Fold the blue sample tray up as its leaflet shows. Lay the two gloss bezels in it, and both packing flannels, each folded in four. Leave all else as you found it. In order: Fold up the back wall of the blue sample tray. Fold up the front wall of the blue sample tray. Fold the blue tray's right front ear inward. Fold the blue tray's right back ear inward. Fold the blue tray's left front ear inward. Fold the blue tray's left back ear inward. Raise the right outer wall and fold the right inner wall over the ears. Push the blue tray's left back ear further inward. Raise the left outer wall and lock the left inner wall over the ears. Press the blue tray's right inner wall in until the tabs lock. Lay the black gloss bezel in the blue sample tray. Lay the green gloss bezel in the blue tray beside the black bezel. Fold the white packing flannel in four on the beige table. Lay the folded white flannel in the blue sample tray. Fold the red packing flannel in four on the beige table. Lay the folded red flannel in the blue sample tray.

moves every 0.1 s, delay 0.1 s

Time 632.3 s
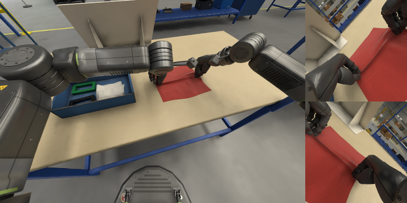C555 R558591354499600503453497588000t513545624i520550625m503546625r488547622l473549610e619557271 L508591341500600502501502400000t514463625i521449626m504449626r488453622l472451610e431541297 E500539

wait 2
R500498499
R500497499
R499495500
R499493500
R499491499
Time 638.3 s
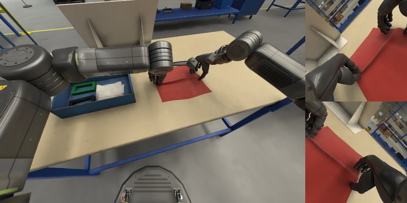C555 R556591356499600502456498590044t514517624i521576626m504576625r487577622l473578610e616557273 L508591341500600502501502400000t514463625i521449626m504449626r488453622l472451610e431541297 E500539

hold
Ri500499500r500498500l499499500
Rt501507500i500495499m500498500r500494500l499494500
Rt501515498i499492498m501496499r500494500
R499502499t502521496i499490498m501494499l500495499
R499502499500501500500t502522495i500489498m500493499r500497500l500496500
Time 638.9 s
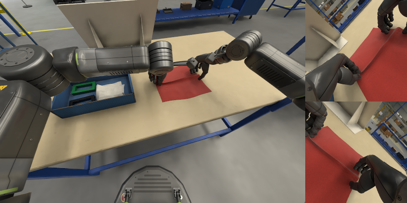C555 R556591356500600502456498590035t515522624i521571625m504574625r487572622l472574610e616557274 L508591341500600502501502400000t514463625i521449626m504449626r488453622l472451610e431541297 E500539

Rt501512497i500492499m500494499r500496500l500496500
Rt499486504i500506502m500501501r500497500l500498500
R500501499t499480505i500510502m500505502r500504500l500505500
R499499499i500510502m500506502 L499499499500500500500
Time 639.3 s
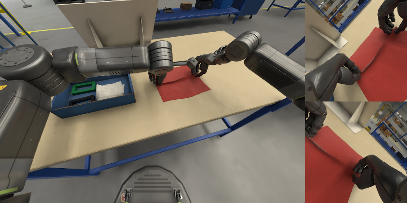C555 R556591356500600502457498590012t516538621i521562624m504567624r487567622l472569609e616557273 L508591341500600502501502400000t514463625i521449626m504449626r488453622l472451610e431541297 E500539

Rt499489502i501506501m500504502l500504500
Rt499491501i500502500m500503501
Rt499492501
Rt500493501i500499500
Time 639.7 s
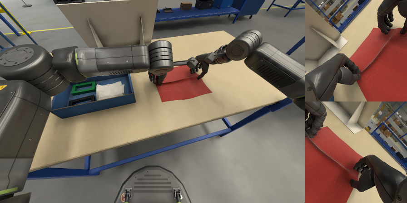C555 R556591356499600502457498590035t515523624i521573626m504573626r487572622l472574609e616557273 L508591341500600502501502400000t514463625i521449626m504449626r488453622l472451610e431541297 E500539

hold
Rm500500499
Rt500497500m500499499
Rt500498500m500498500
hold
Rt500499500m500499500
hold
R500503499
Rt501500500
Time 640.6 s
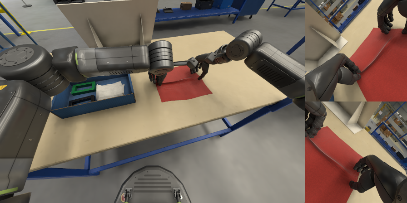C555 R556591356500600502457498590037t515520624i521572626m504572625r487572622l472574609e616557273 L508591341500600502501502400000t514463625i521449626m504449626r488453622l472451610e431541297 E500539

Rt500502500i500496500m500496500r500496500l500497500
Rt500505500i500494500m500495500r500495500l500495500
Ri500494500m500495500r500495500l500495500
Rt500505500i500494500m500495500r500495500l500495500
Rt500505500i500494500m500495500r500495500l500495500
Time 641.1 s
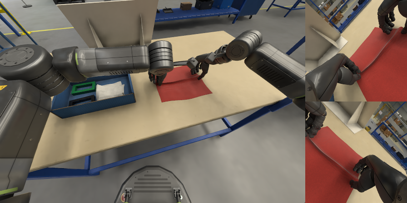C555 R556591356500600502457498590029t515522624i521566626m504567625r487567622l472569609e616557274 L508591341500600502501502400000t514463625i521449626m504449626r488453622l472451610e431541297 E500539

Ri500494500m500495500r500495500l500494500
R499502499t500505500i500494500m500495500r500495500l500494500
Rt500505500i500494500m500495500r500495500l500494500
Rt500505500i500494500m500495500r500495500l500494500
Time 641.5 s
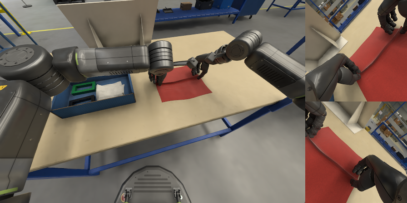C555 R556591356500600501457498590018t515526624i521558626m504560625r487561622l472562609e616557274 L508591341500600502501502400000t514463625i521449626m504449626r488453622l472451610e431541297 E500539

Rt500506500i500493500m500495500r500494500l500494500
Rt500506500i500493499m500495500r500494500l500494500
Rt500506500i500493498m500495500r500494500l500494500
Rt501506500m500494500r500494500l500494500
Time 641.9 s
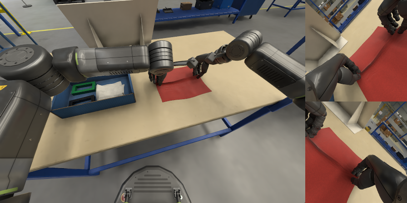C555 R556591356500600502457498590005t514532625i521550626m504554626r487553622l472554610e616557273 L508591341500600502501502400000t514463625i521449626m504449626r488453622l472451610e431541297 E500539

R499503500t501507499m500494499r500494500
Rt501504499i499500500m500498499
Rt502514496i499494498m500497498
R499502499t503524491i498488495m500494497
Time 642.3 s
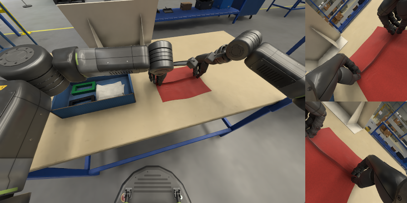C555 R556591356499600502457498590000t515535625i521550625m504550625r487547622l472550610e616557274 L508591341500600502501502400000t514463625i521449626m504449626r488453622l472451610e431541297 E500539

Rt504530487i498484493m501492496
hold
R500502499t504529487
Ri497484493m500492496
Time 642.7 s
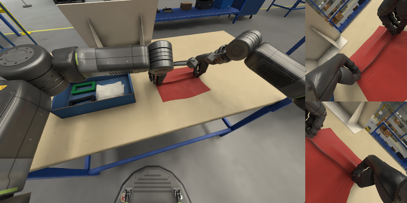C555 R556591356499600502457498590000t515537624i522548625m505549625r487547622l472549610e616557273 L508591341500600502501502400000t514463625i521449626m504449626r488453622l472451610e431541297 E500539

Rt503529487
R499503499
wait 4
R500502499
hold
hold
hold
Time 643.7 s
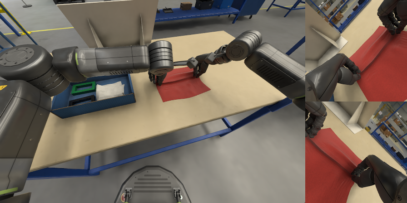C555 R556591356499600502457498590000t515537624i521549625m505548625r487547622l472549610e616557273 L508591341500600502501502400000t514463625i521449626m504449626r488453622l472451610e431541297 E500539

hold
hold
R500503499
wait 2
R500497499 L499494500
R500491499 L499488499
R499485499 L499483499
R499482499 L499482498
R499482499 L499483499
